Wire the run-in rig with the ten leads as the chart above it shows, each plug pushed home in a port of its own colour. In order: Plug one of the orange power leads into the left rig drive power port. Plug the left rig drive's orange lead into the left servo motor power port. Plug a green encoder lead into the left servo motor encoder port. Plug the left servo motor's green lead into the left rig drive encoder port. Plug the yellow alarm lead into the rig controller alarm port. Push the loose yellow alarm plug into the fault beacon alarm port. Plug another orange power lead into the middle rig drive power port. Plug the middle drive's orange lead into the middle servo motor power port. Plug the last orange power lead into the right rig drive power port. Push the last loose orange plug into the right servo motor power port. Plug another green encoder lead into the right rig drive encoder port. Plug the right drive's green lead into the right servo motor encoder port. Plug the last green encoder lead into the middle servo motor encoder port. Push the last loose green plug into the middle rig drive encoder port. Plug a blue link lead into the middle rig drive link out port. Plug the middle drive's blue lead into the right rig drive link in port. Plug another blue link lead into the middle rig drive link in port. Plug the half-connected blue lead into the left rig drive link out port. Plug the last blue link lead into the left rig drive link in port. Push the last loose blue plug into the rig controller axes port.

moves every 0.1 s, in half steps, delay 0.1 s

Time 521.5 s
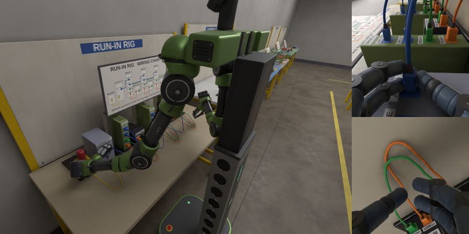C530 R552683571462591519415474455006t500488646i512511646m488511647e574646470 L406681456537490592493599513008t500513646i512486646m488488647e468640399

Lt500502500i500498500m500498500
Lt500503500i500497500m500497500
Lt500504500i500495500m500496500
Lt500506499m500494499
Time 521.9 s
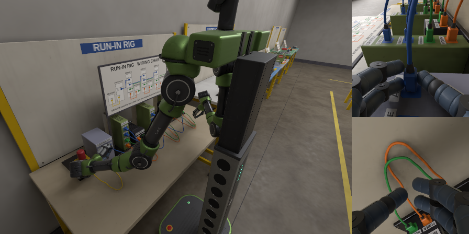C530 R552683570462591519415474454006t500488646i512511646m488511647e575646470 L406681455537490592493599513015t500517646i512484646m488486647e468640399

Lt500504499i500498500
Lt500502500
L502500496t500502500i500499500m500497500
L502502483
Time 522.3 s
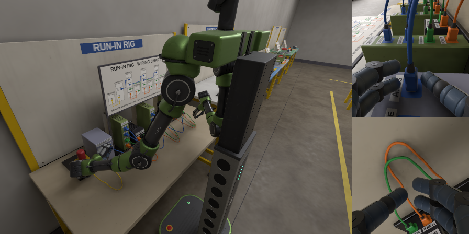C530 R552683571462591519415474454006t500488646i512511646m488511647e575646470 L406681455537490592493599513023t500521645i512481646m488481646e468640399

L502502466
L507504442i500499500
L514504425498498501500t500502500
L521502404486496505500
